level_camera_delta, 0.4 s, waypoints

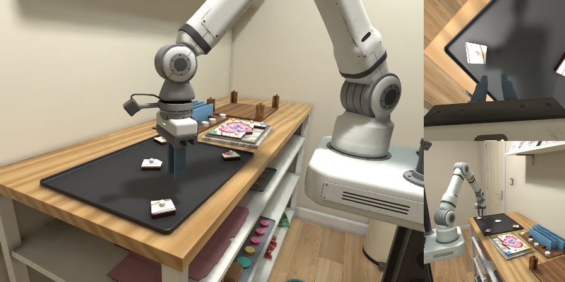R -68 248 542, 0 100 0, -49 0 87, 26. Base. Camera 1200, 1 31 95, 100 -4 0

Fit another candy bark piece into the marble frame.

R478509445499494500499 B500500500
